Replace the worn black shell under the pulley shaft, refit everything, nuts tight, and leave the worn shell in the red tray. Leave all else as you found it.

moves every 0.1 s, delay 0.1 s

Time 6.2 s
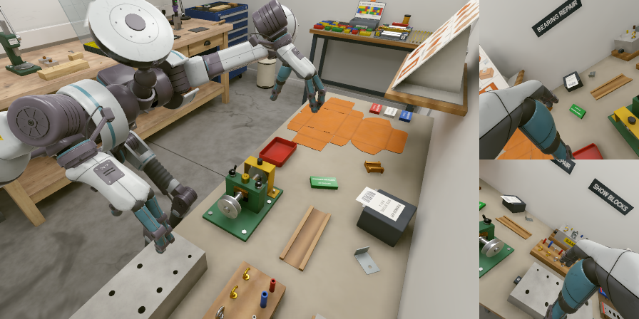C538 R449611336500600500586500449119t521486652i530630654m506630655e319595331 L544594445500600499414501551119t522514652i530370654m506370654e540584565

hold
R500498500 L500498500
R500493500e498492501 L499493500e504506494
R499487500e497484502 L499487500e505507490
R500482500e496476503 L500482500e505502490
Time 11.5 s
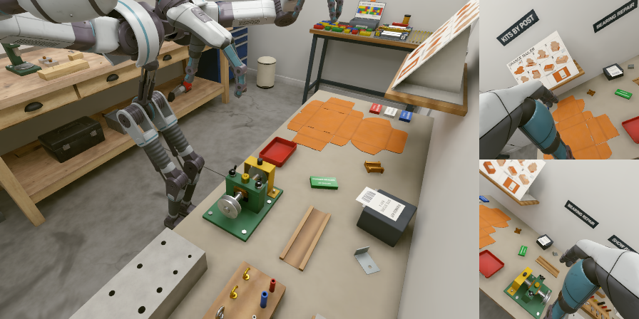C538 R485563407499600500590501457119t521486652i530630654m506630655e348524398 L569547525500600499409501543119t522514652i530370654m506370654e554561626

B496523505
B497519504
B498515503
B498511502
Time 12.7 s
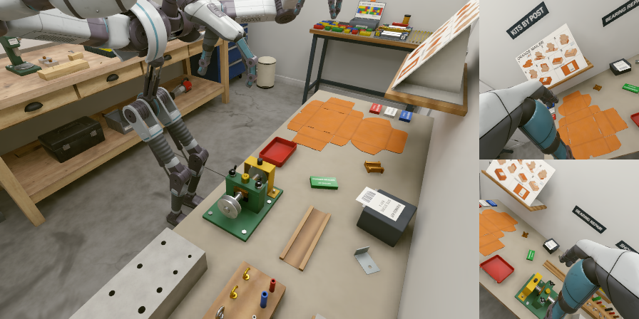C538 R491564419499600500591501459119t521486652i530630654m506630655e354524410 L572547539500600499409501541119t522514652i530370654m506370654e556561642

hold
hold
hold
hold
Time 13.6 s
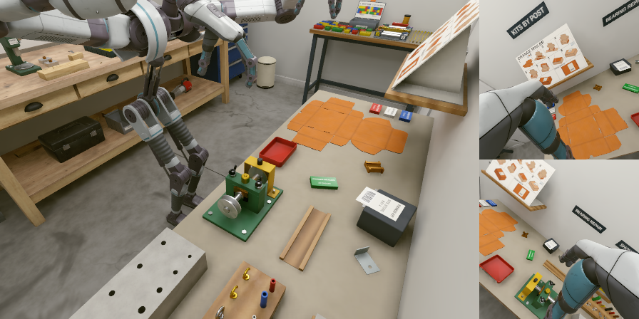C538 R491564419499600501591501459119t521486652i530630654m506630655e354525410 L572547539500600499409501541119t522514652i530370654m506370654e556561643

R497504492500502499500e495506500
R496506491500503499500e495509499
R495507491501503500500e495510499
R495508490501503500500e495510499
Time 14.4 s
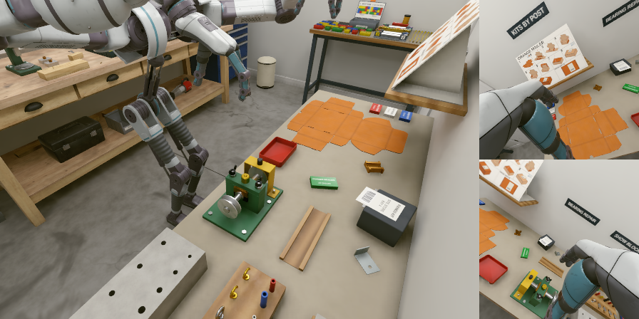C538 R487569411502600503587500451119t521486652i530630654m506630655e350533409 L572547539500600499409501541119t522514652i530370654m506370654e556561643

R497513489502503499500e497515498
R498515490501503500500e498516497
R499516490501503500500e498517497
R500516492502503499500e500519497
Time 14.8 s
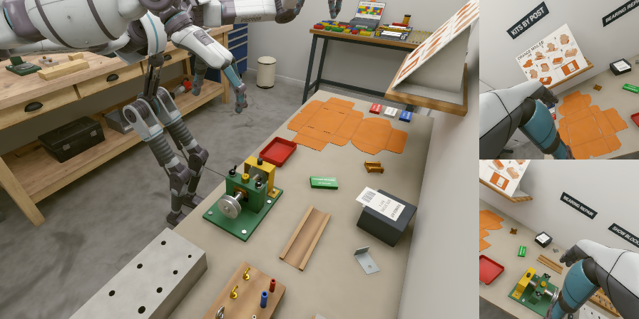C538 R486575407503600506585501447119t521486652i530630654m506630655e348540408 L572547539500600499409501541119t522514652i530370654m506370654e556561643

R501516493502503499500e502521496
R502517494502503500500e504521495
R504518495501502500500e505519495
R506519497501502500500e506519495
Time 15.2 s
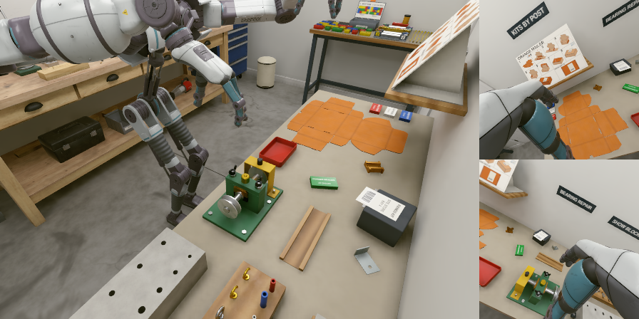C538 R487582404505599509582501443119t521486652i530630654m506630655e349548406 L572547539500600499409501541119t522514652i530370654m506370654e556561643

R508517498501502500500e507517495
R509518500e510517494
R510517501501501500500e511517493
R512515503
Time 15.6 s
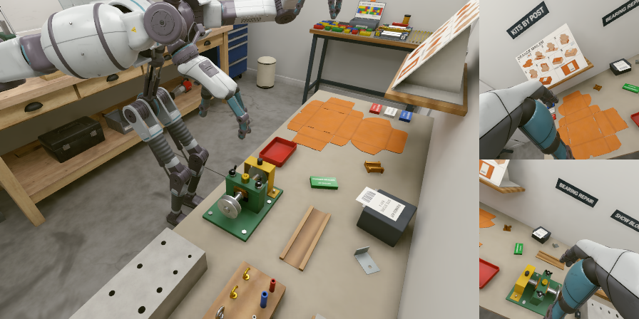C538 R489589403505599511581502441119t521486652i530630654m506630655e352556404 L572547539500600499409501541119t522514652i530370654m506370654e556561642

R513516503
R514515504
R514514505500500501500e516511494 Le500499500
R515513506499499501500e516507494
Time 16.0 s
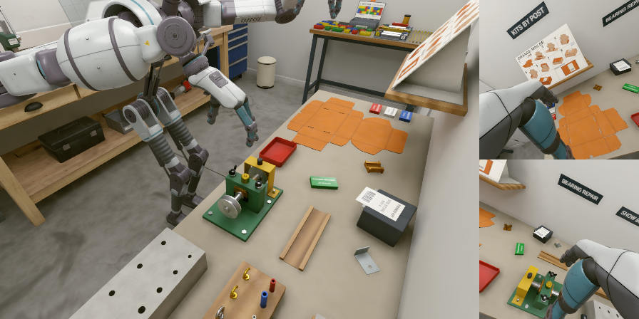C538 R495596404505599512580503441119t521486652i530630654m506630655e358563402 L572547539500600499409501541119t522514652i530370654m506370654e556561642

R517512507e519506494
R519513508499499501500e521506493
R517511508498499501500e520505495
R515507507498499501500e515503495
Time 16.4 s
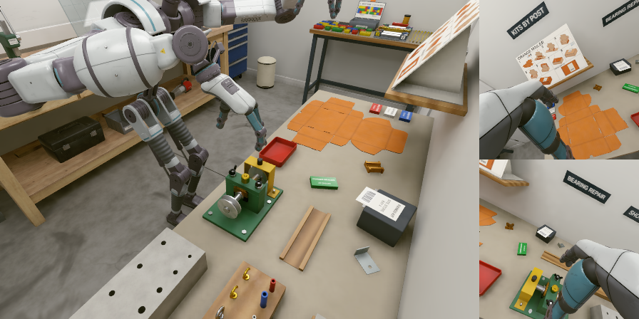C538 R501601407504599511581504442119t521486652i530630654m506630655e365565399 L572547539500600499409501541119t522514652i530370654m506370654e556561643

R513508507498499501500e516502496
R513506506498499501500e515502496
R513503506498499500500e514499497
R512505506497499500500e513498497
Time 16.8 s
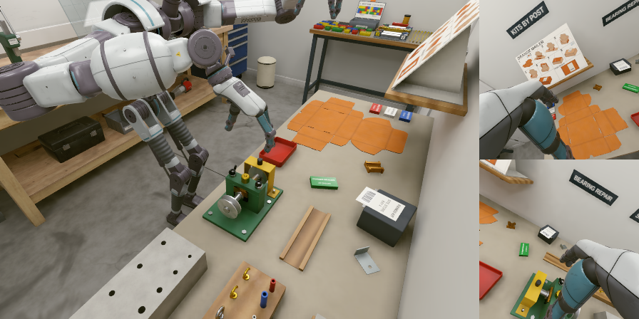C538 R507604410502600508582503443119t521486652i530630654m506630655e372566398 L572547539500600499409501541119t522514652i530370654m506370654e556561643

R511505506497499501500e513498497
R510502505498499501500e513498498
R509501504498499500500e509497498
R508503504498499500500e508497498
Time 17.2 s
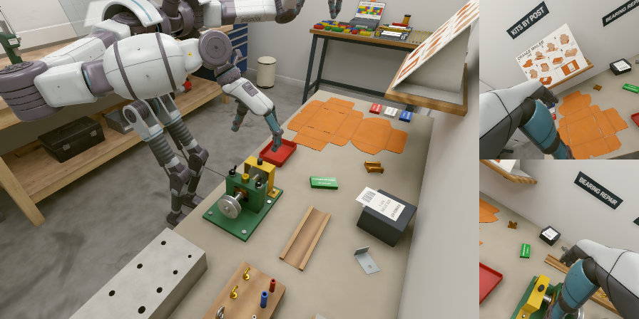C538 R512606412501600504583502444119t521486652i530630654m506630655e378566397 L573547539500600499409501541119t522514652i530370654m506370654e556561643

R506502504498499501500e508498498
R506498502498499500500e506495499
R504502502
R504500502499500500500
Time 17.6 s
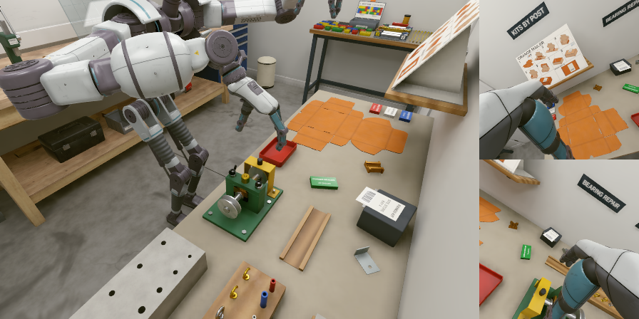C538 R515607413500600502584501445119t521486652i530630654m506630655e381564396 L573547539500600499409501541119t522514652i530370654m506370654e556561642

R503500501
R502501501499500500500
hold
hold
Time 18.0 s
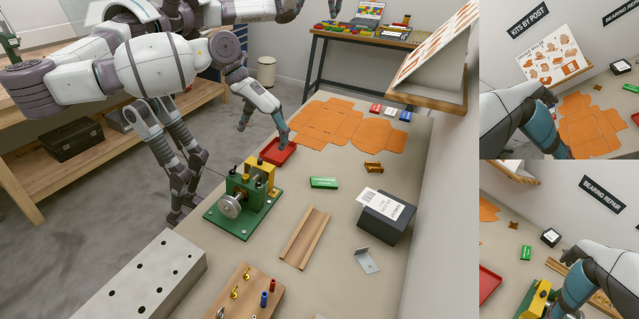C538 R516607414500600500584500445119t521486652i530630654m506630655e383564396 L572547539500600499409501541119t522514652i530370654m506370654e556561642

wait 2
Ri501500500
Ri502500500m501500500
Ri503500500m502500500
Rm503500500
hold
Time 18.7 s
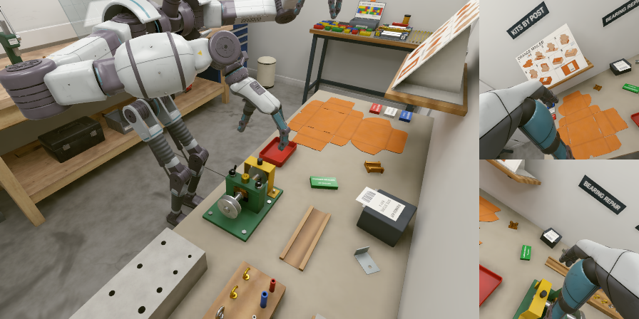C538 R516607414500600500584500445119t521486652i532629654m507630655e383564396 L572547539500600499409501541119t522514652i530370654m506370654e556561642

hold
Ri501500500
hold
R500502500t500502501i501495501m500498500
R500511500t500504501i500494501m500495500
R500520500t500505501
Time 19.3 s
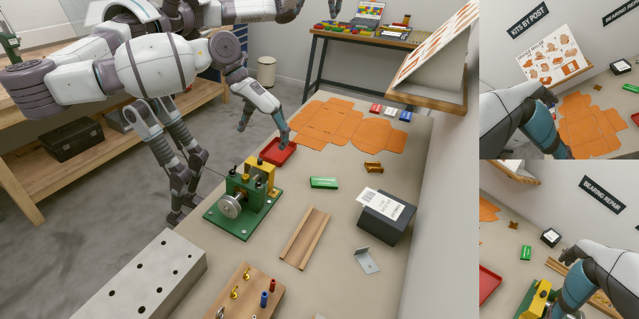C538 R516607414500600500584500445119t521486652i534629654m509630655e383564396 L572547539500600499409501541119t522514652i530370654m506370654e556561642

R500526500t500505501m500495500
R500526499t500505501i500498500m500499500
R500521500t500499500i500500499
R500512500500500501500t500500501i500501500m500499500
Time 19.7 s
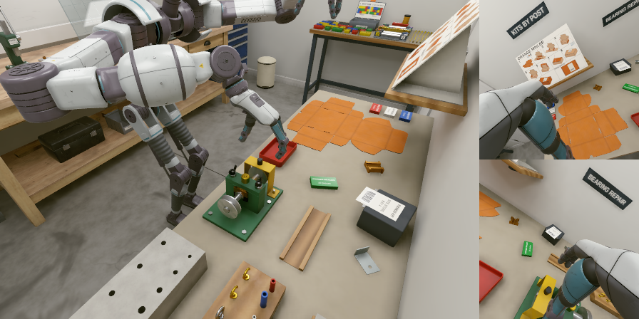C538 R516617414500600500584500445111t521492653i534623655m509624654e382567396 L572547539500600499409501541119t522514652i530370654m506370654e556561642

R500505500t500504501i500498501m500496500
Rt500500499i500500501m500498500
Rt500499499i500501500m500501500
Ri500501499m500501500
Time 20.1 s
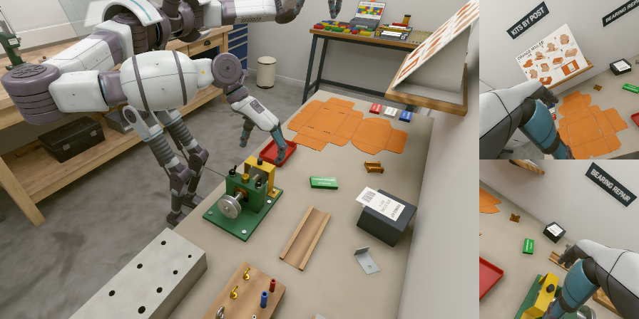C538 R516620414499600500584501445107t522494654i534622655m509623654e382567396 L572547539500600499409501541119t522514652i530370654m506370654e556561642

R500502500
R500509501500499499500
R499515501
R499518501e497499500
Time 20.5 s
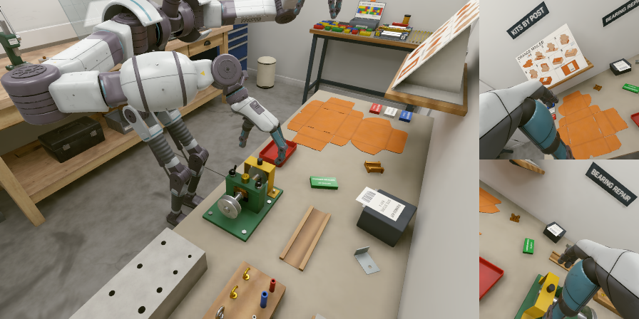C538 R516621414500600500584500446110t522492653i534623654m509623654e382568396 L572547539500600499409501541119t522514652i530370654m506370654e556561642

R500518500e499500500
R500517500
R500518500
R500518500
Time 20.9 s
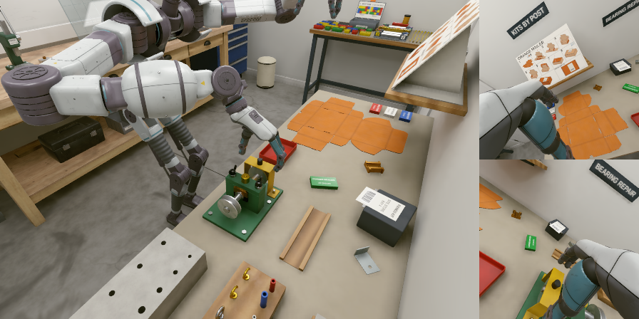C538 R516629414500600500584500446110t522492653i534623654m509623654e382568396 L572547539500600499409501541119t522514652i530370654m506370654e556561643

R500517500
R500514500
R500510500t500504500i500496500m500498500
R500505500t500507500i500494500m500495500
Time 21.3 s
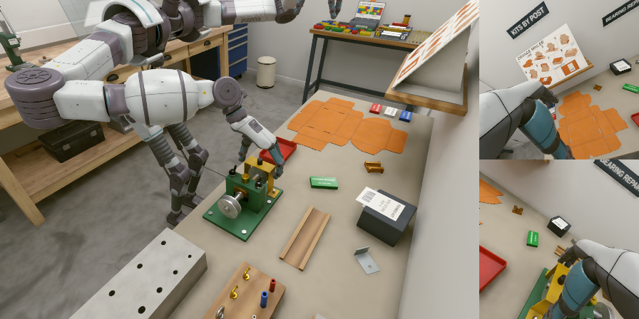C538 R516636414500600500584500446110t522492653i534623654m509623654e382570396 L572547539500600499409501541119t522514652i530370654m506370654e556561643

Ri500494500
Rt500506500i500494500m500495500
Rt499507500i500494500m500495500
Rt499507500i500494500m500495500
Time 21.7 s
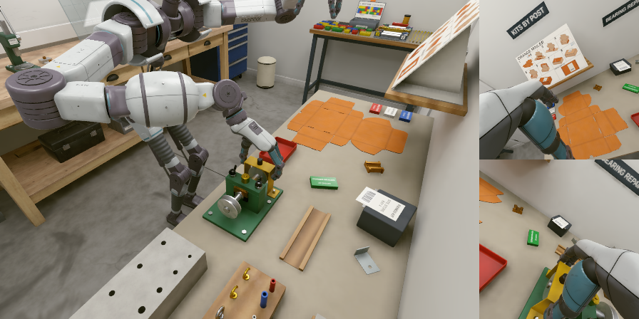C538 R516637414500600500584500446097t522500653i534616654m509618654e382571396 L572547539500600499409501541119t522514652i530370654m506370654e556561643

Rt500502500i500500501m500495500
Rm500495500
Rt500504501i500497501m500499500
Rt500513501i500492500m500496500
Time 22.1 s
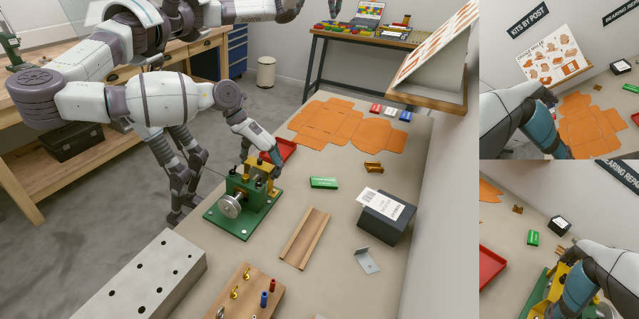C538 R516637414500600500584500446091t522502653i534614655m509614654e382571396 L572547539500600499409501541119t522514652i530370654m506370654e556561643

Rt500521501i499489500m500493500
Rt501524500i499488500m500490500
Rm500490499
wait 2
R500494500
R500488500
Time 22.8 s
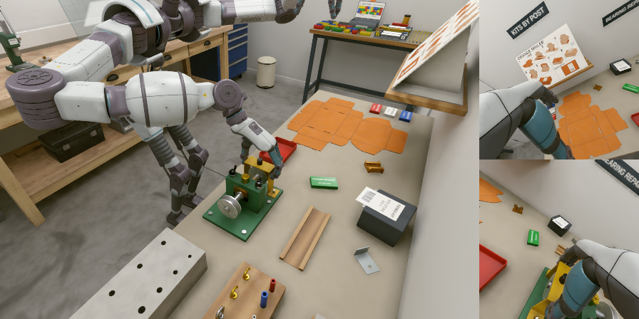C538 R516637414500600500584500446088t521504653i534613655m509613654e382571396 L572547539500600499409501541119t522514652i530370654m506370654e556561643

R500484500
R500481500
R500474501
R500466500
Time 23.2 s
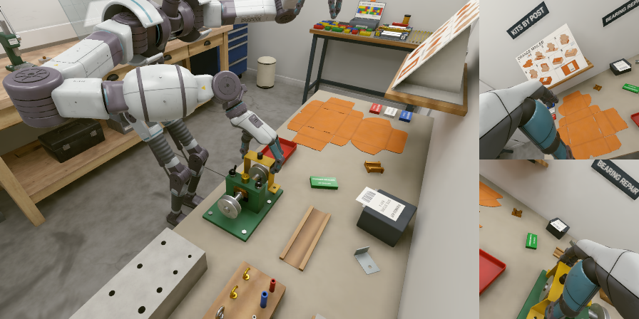C538 R516630414500600500584500446088t521504653i534613655m509613654e382570396 L572547539500600499409501541119t522514652i530370654m506370654e556561643

R500462501
R500460501e500489499
R504467503
R510477506
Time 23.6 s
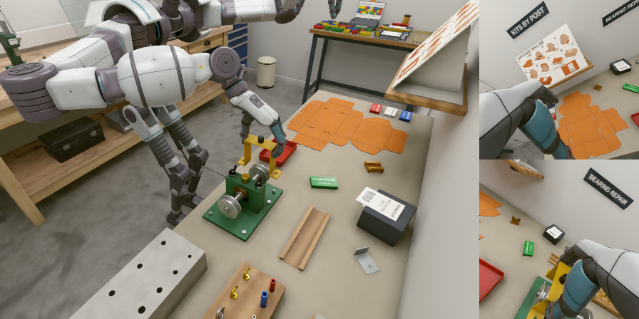C538 R516614414501600500584499446088t521504653i534613655m509613654e382566396 L572547539500600499409501541119t522514652i530370654m506370654e556561643

R520490513
R526502517
R527518518499500500500
R524531515
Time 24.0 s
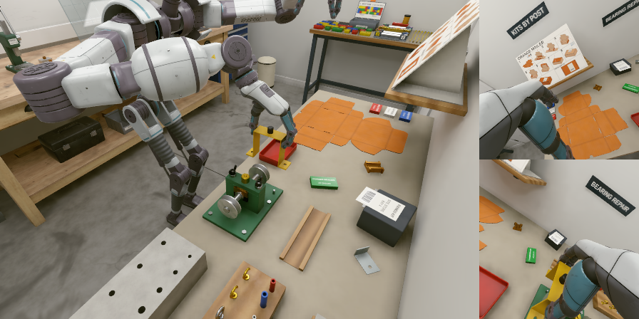C538 R523611419500600500584500446088t521504653i534613655m509613654e391566395 L572547539500600499409501541119t522514652i530370654m506370654e556561642

R520541513e524513501
R517544512e520512501
R513539509
R510533507
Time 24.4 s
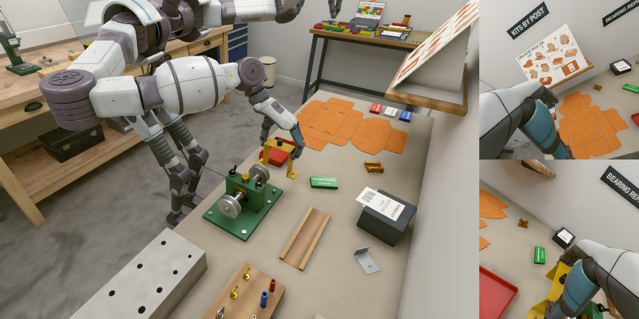C538 R533629426500600499584500446088t521504653i534613655m509613654e402571395 L572547539500600499409501541119t522514652i530370654m506370654e556561643

R506523504
R502515502
R500507501
hold
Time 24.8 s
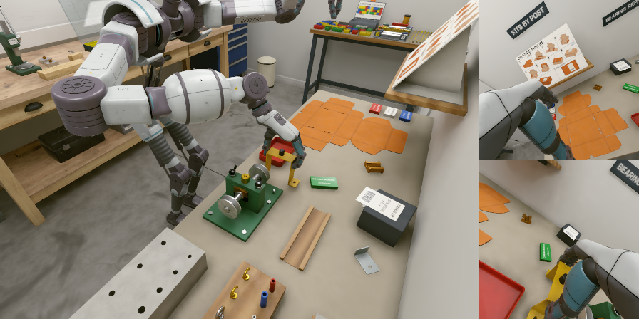C538 R535638427500600499584500446088t521504653i534613655m509613654e405575396 L573547539500600499409501541119t522514652i530370654m506370654e556561643

hold
hold
R500504499
R501507499
R500508499
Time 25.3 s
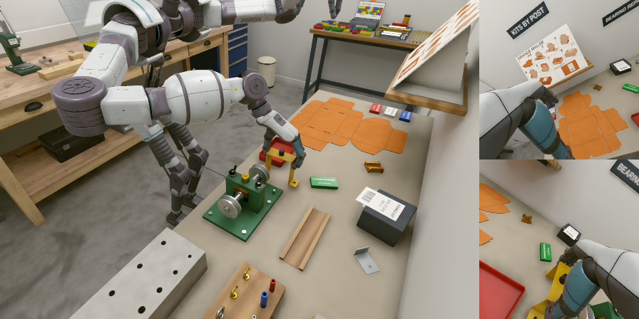C538 R535639427500600499584499446088t521504653i534613655m509613654e406576396 L573547539500600499409501541119t522514652i530370654m506370654e556561643

R500506500t500517500i500491500m500493500
R500504500t500506500i500497500m500498500
Rt500499500i500500501m500500501
Ri500501500m500501500
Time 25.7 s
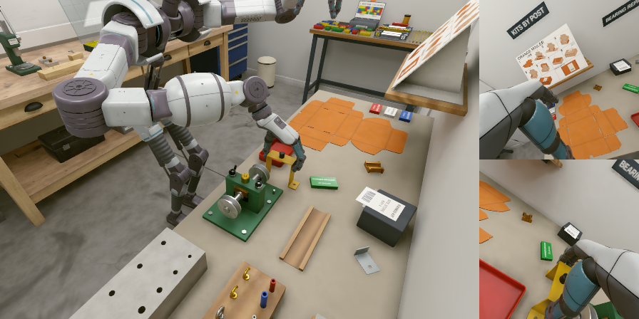C538 R535641427500600500584500446089t521504653i534613654m509614654e406576396 L572547539500600499409501541119t522514652i530370654m506370654e556561643

Rt500499500
Ri500501500m500501500
Rt500498500i500503500m500503500
Rt500493500i500507500m500506500
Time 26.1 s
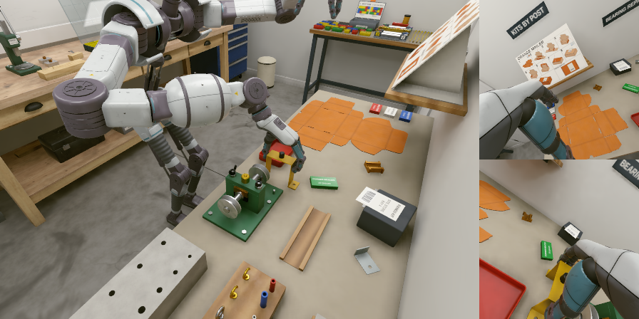C538 R535641427500600499584499446093t521502653i534615655m509615655e406577396 L572547539500600499409501541119t522514652i530370654m506370654e556561643

Rt500491500i500507500m500508500
Rm500506500
hold
hold
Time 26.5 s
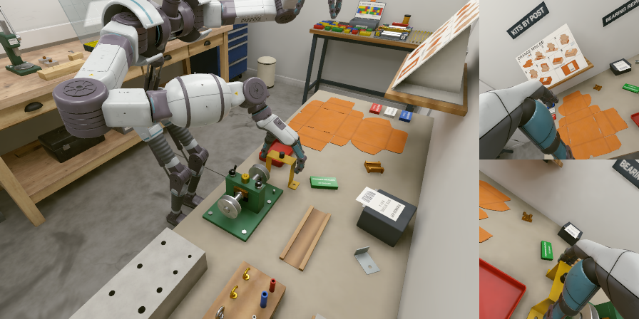C538 R535641427500600499584499446110t521492653i534623655m509623655e406577396 L572547539500600499409501541119t522514652i530370654m506370654e556561643

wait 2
R500491500
R500480500
R499469500e499487499
R498465499500498501500t501502500i499499500m500499500e496485498
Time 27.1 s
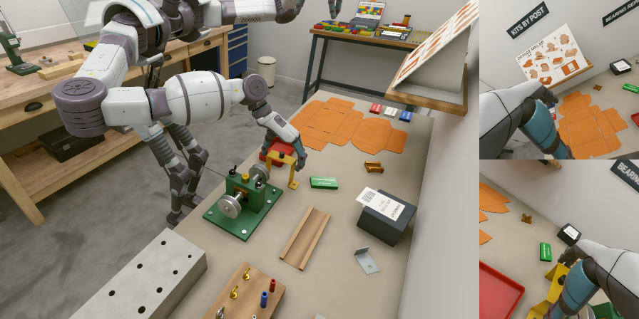C538 R535637427501600499584499446110t521492653i534623655m509623655e406576396 L573547539500600499409501541119t522514652i530370654m506370654e556561643

R496468496500494500500t501506500i499495500m500495500e489486498
R492477493500489500500t500509500i500492500m500492500
R487486487500482500500t500510500i500490500m500490500
R482492483501476501500t500511500i500490500m500489500
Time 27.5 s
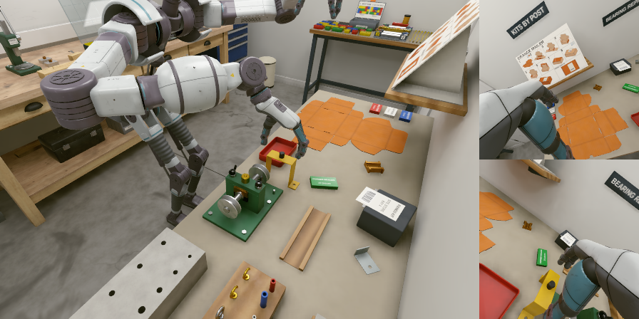C538 R534625426501600499588499453100t522498653i533618655m509619655e401570395 L573547540500600499409501541119t522514652i530370654m506370654e556561643

R479495480501471500500t500511500i500489500m500489500
R478495478501469500500t500512500i500489500m500489500
R478496477500469500500t500511500i500489500m500489500
R479496478501469500500t500510500i500489500m500488500
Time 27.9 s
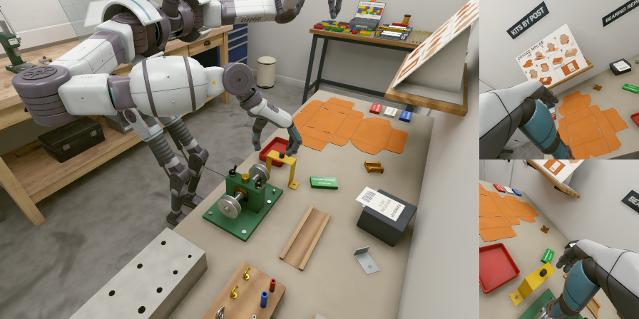C538 R527622419500600499599500486077t522509653i533606655m509607655e387568396 L572547539500600499409501541119t522514652i530370654m506370654e556561643

R480498479501469500500t500509500i500489500m500488500
R479499478501469500500t500509500i500489500m500489500
R479501478501469501500t500509500i500495500m500495500
R479501478501469501500t500499500e505498499
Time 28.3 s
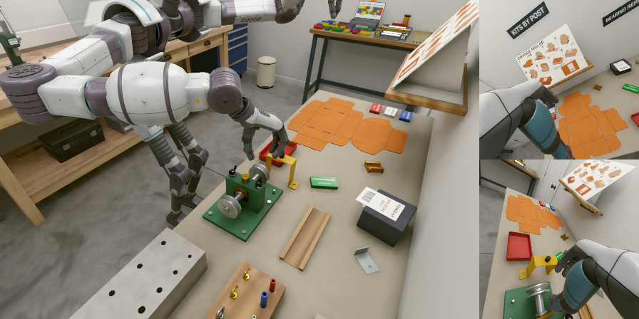C538 R518620410501600499595500531051t522521653i534593655m509593655e380568396 L572547539500600499409501541119t522514652i530370654m506370654e556561643

R480502481500471501500t500504499i500495499m500496499
R483502483500474501500t499500500i500498500m500498500
R486503486500478501500t500502500
R489503489500483501500t501508499i500497499m500496499
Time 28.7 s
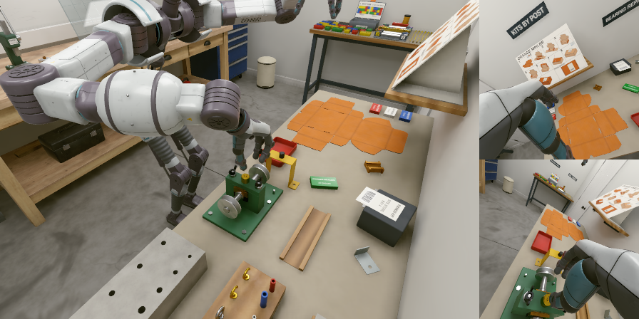C538 R508621400501600500570499571039t521527653i533586654m509587654e382567396 L572547539500600499409501541119t522514652i530370654m506370654e556561642

R492502492500488501500t500502500i500501500m501500500
R494502495500493502500i500501500m500501500
R497502497500496501500
R499501499
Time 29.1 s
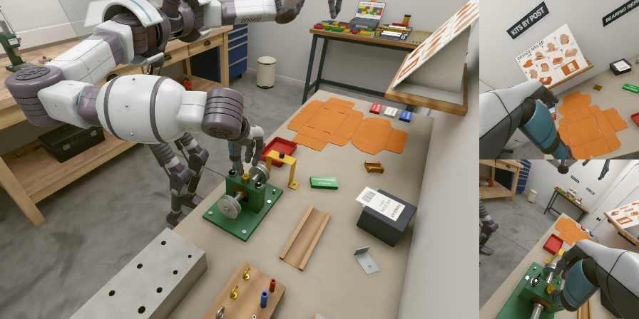C538 R505621397501600500556499583036t522530653i534586654m509586654e385568396 L572547539500600499409501541119t522514652i530370654m506370654e556561642

hold
hold
R500508500500500501500
R501515499
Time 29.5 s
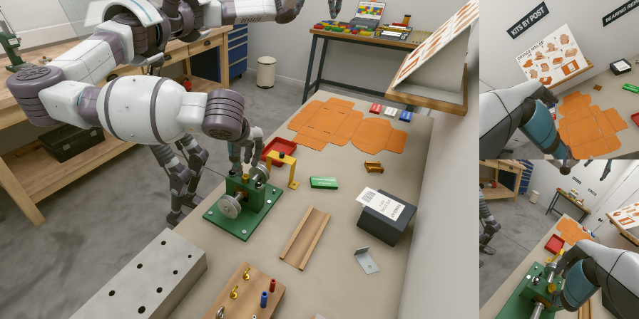C538 R504622396501600500555499584038t521529653i534587655m509587654e385568396 L572547539500600499409501541119t522514652i530370654m506370654e556561642

R501519499500500501500
R500518499
R500517500
R500513500t500501500i500498500m500498500
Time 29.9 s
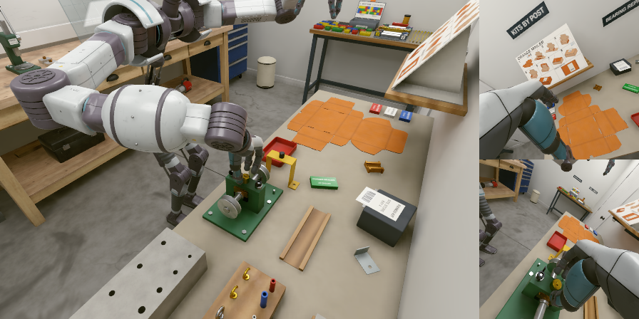C538 R504630396499600500554500584038t521529653i534587655m509587654e386570396 L573547539500600499409501541119t522514652i530370654m506370654e556561642

R500507500t500504500i500495500m500495500
hold
Rt500504500i500495500m500495500
Rt500504500i500495500m500495500
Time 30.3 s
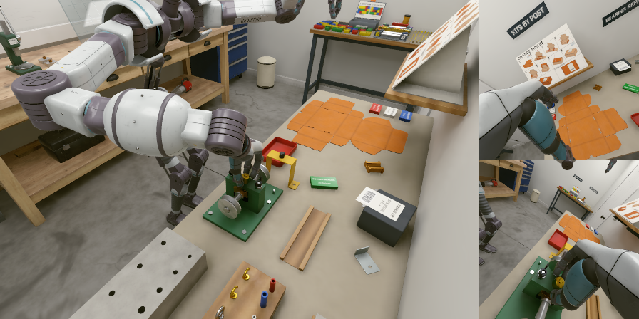C538 R505632396499600500554500584030t522532653i534582655m509583654e386571396 L572547539500600499409501541119t522514652i530370654m506370654e556561642

Ri500495500m500495500
Rt500504500i500495500m500495500
Rt500504500i500495500m500495500
Rt500504500i500495500m500495500
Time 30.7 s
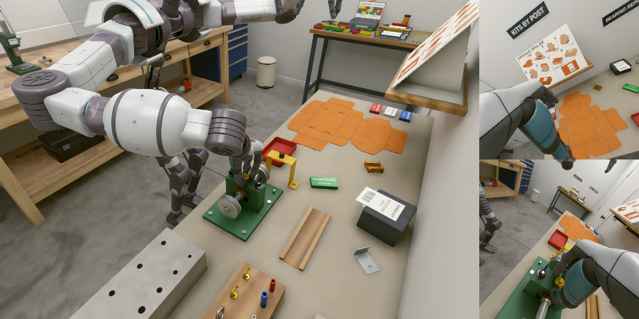C538 R505632396499600500554500584020t522536653i534577655m509577655e386571396 L572547539500600499409501541119t522514652i530370654m506370654e556561642

Rt500499500i500499500m500495500
Rt500503499i500499499m500499499
Rt500507498i499497498m500498498
Ri499497499
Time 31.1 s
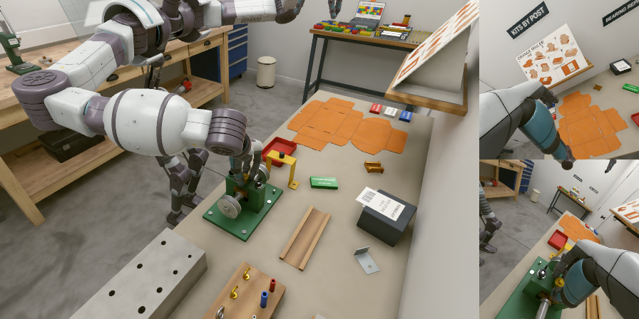C538 R505632396499600500554500584018t522536653i534575655m509575655e386571396 L572547539500600499409501541119t522514652i530370654m506370654e556561642

hold
hold
R500494500m500497499
R500487500i500496499
